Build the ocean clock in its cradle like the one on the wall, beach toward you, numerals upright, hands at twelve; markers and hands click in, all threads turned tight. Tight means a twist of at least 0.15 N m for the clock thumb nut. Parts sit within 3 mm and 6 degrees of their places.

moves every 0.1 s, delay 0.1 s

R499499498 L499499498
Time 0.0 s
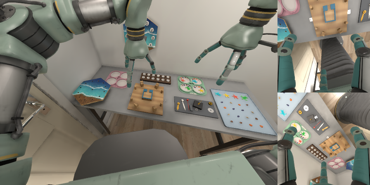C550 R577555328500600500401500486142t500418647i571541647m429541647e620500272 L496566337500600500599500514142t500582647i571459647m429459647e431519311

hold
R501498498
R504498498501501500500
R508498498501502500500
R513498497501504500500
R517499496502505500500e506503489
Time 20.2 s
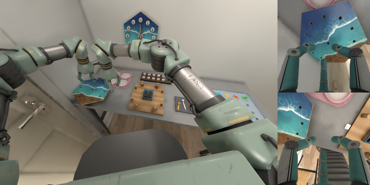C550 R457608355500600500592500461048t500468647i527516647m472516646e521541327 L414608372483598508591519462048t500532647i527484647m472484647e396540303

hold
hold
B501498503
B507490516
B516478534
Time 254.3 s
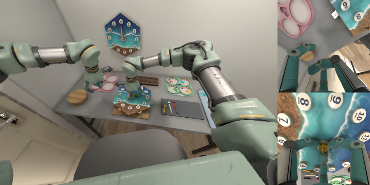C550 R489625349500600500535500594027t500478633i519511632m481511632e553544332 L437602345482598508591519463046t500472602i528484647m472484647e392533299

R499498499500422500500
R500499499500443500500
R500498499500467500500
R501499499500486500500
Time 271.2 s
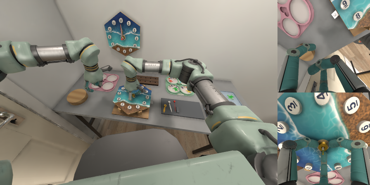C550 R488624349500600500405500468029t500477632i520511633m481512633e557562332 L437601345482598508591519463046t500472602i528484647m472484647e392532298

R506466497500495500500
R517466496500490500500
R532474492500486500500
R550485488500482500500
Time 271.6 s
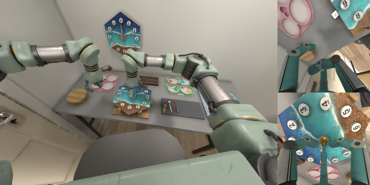C550 R491614348500600500408500462030t500477632i520511633m480512633e559556332 L437601345482598508591519463046t500471602i528484647m472484647e392532298

R568494484500477500500
R581498481500474500500
R588501479500471500500
R590504478500470500500
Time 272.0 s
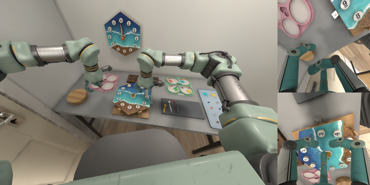C550 R511612344500600500420500440030t500477632i520511633m480512633e577553329 L437601345482598508591519463046t500471602i528484647m472484647e392532298

R589509477500470499500
R577521480500471499500
R556538485499473499500
R533546491499478500500
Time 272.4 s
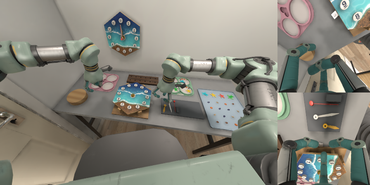C550 R538616338500600501443500418030t500477632i520511633m480512633e602551317 L436600346482598508591519463046t500472602i528484647m472484647e391532299

R515543495499484500500
R505530497500490500500
R501516498
hold
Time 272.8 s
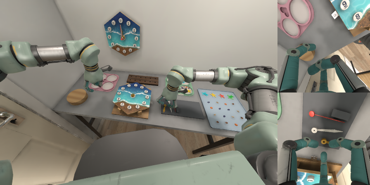C550 R544629336499600500459499409030t500477632i520511633m480512633e609558311 L436601346482598507591519463046t500471602i528484647m472484647e391532298

hold
hold
hold
hold
hold
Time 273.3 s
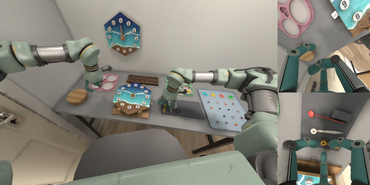C550 R544631336500600500459500409030t500477632i520511633m480512633e609559311 L436600346482598508591519463046t500472602i528484647m472484647e391532299

R498498499
R498498500
hold
hold
hold
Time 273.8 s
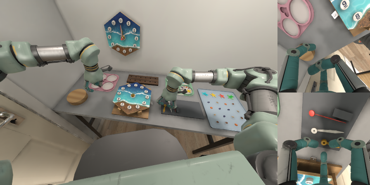C550 R543630336500600500459500409030t500477632i520511633m480512633e609558312 L436600346482598508591519463046t500472602i528484647m472484647e391532299

hold
R499503498t500501500i498499499m502499499
R499508498t500504498i495498497m505497497
R499512498t500501499i498499499m502499499
R500514498t500503499i497498499m503498499
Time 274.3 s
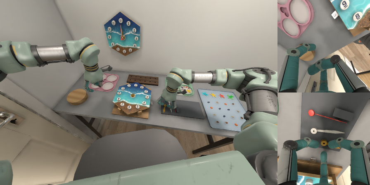C550 R543632336500600500459500409024t500479631i517510631m483510631e608559312 L436600346482598508591519463046t500471602i528484647m472484647e391532299

R500512498t500499502i502501502m498501502
R500510498
hold
R500502499t500499500
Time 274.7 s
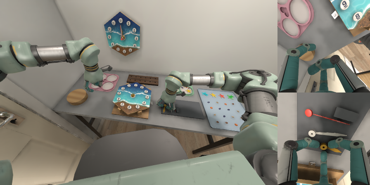C550 R543636336500600500459500409026t500479633i518510632m482511632e608562312 L436600346482598508591519463046t500472602i528484647m472484647e391532299

hold
hold
Rt500505500i496498500m504497500
hold
Ri496498500m504497500
